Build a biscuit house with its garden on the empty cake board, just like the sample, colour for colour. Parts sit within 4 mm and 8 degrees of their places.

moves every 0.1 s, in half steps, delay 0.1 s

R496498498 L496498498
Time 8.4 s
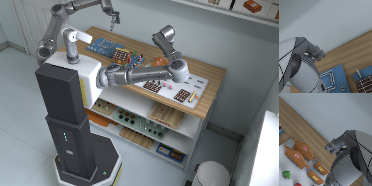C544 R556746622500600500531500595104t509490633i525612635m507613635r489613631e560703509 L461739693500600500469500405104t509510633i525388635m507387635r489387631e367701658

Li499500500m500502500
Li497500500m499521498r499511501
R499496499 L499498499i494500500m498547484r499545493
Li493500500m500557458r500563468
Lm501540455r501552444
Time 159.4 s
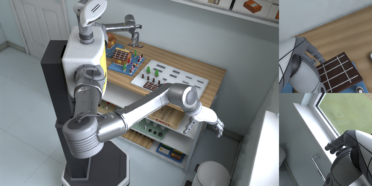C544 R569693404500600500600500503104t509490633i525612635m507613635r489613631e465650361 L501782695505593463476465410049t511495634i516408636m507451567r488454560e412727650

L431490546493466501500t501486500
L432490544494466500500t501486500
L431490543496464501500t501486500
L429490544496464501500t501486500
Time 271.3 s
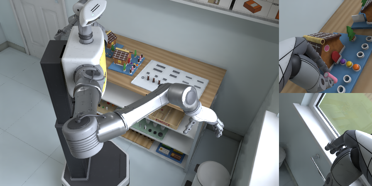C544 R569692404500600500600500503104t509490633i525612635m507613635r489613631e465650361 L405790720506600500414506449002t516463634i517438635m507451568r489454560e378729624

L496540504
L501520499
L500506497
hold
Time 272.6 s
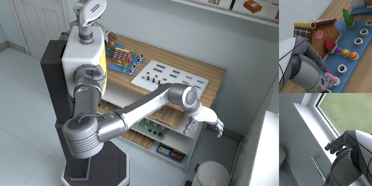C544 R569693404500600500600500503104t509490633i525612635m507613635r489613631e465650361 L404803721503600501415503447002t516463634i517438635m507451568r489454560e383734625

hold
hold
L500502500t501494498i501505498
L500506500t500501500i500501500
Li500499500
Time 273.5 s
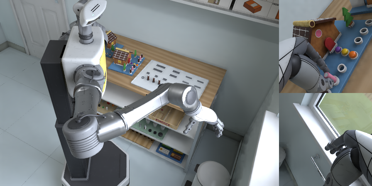C544 R569693404500600500600500503104t509490633i525612635m507613635r489613631e465650361 L404804721503600501415503447005t516465635i517436636m507451568r489454560e384734626

Lt499507500i499491500m500500502r500502505
Lt499507500i499491500m500502507r500503507
Lm500503507r500503507
Li500497500m499501507r500501506
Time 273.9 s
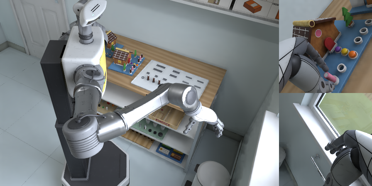C544 R569693404500600500600500503104t509490633i525612635m507613635r489613631e465650361 L404804721503600501415503447016t515472635i517428636m507452571r489456565e384734626

Lm499499504
Lm500499504
Lr500500501
L500484500m500500502
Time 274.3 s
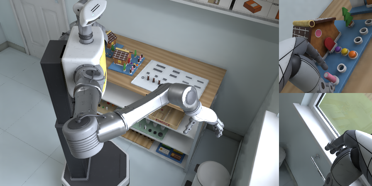C544 R569693404500600500600500503104t509490633i525612635m507613635r489613631e465650361 L404804721503600501415503447019t515474635i517425636m507453578r489457570e384734626

L500464500
L500436497
L504412493500502500500
L525416477500506500500
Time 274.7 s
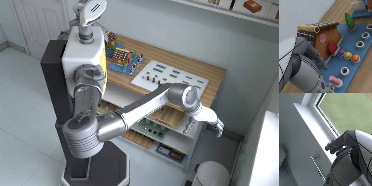C544 R569692404500600500600500503104t509490633i525612635m507613635r489613631e465650361 L405796721503600501415503447019t515474635i517425636m507453580r489457571e380732625

L551440458499510499500
L570462443500512497500
L581474435500514497500
L584478432499516499500
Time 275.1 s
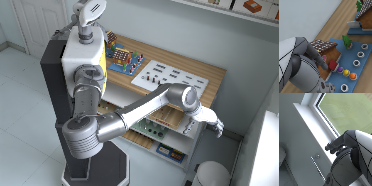C544 R569693404500600500600500503104t509490633i525612635m507613635r489613631e465650361 L414782713503600502412503453019t515474635i517425636m507453580r489457571e373729618

L584480432499518499500
L584480432499518499500
L586480431497516497500e503516486
L584482432497516497500
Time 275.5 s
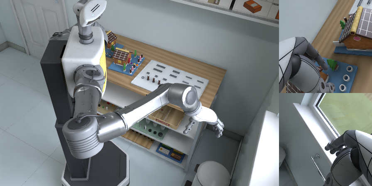C544 R569693404500600500600500503104t509490633i525612635m507613635r489613631e465650361 L433777699502600502407503464019t515474635i517425636m507453580r489457571e371731613

L586482433499516496500
L587486432500516497500
L586494431499516499500
L586498431499516499500
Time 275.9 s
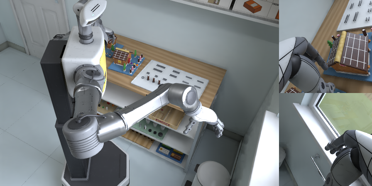C544 R569693404500600500600500503104t509490633i525612635m507613635r489613631e465650361 L451774684504600502403504475019t515474635i517425636m507453580r489457571e372734611

L587498432499518499500
L584500432499518499500e531528512
L583504433499516499500
L583512433499516499500
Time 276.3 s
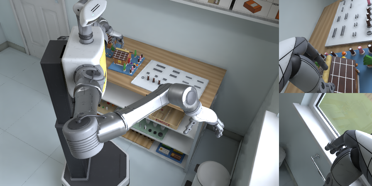C544 R569693404500600500600500503104t509490633i525612635m507613635r489613631e465650361 L470774669504600501401504487019t515474635i517425636m507453580r489457571e377739613

L583522433499516499500
L581528435499514499500
L580532436500514497500e554546502
L579532435500516497500e559546499
